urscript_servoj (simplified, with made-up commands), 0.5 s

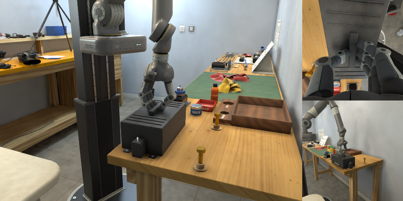R joints -16 38 -23 130 29 23 114, 439 -50 132, -5 -5 -100, -91 -40 6, 16, tips 0 -20 174, 30 19 179, 0 18 178, -30 18 178. Torso joints 982. Base. Camera 1079 -689 440, -69 66 -30, 69 72 0
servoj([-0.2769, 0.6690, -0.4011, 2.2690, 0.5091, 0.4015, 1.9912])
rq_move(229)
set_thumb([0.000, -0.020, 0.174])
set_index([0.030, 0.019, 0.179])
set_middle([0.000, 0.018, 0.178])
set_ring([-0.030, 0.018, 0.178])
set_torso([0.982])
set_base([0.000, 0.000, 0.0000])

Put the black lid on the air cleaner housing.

servoj([-0.2767, 0.6725, -0.4002, 2.2668, 0.5099, 0.4011, 1.9913])
rq_move(196)
set_thumb([0.000, -0.032, 0.175])
set_index([0.030, 0.030, 0.179])
set_middle([0.000, 0.030, 0.179])
set_ring([-0.030, 0.030, 0.178])
set_base([0.000, 0.000, 0.0003])
